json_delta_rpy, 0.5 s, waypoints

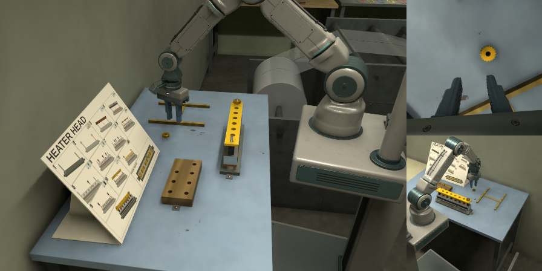R 614 15 82, -1 1 -100, 96 -27 -1, 34. Base. Camera 162 1023 702, 27 -80 -54, -95 -32 -1

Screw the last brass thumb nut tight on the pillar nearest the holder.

{"arm": {"position": {"x": 29.8, "y": 15.6, "z": -31.9}, "rotation": {"roll": -0.2, "pitch": -0.5, "yaw": 38.4}}}
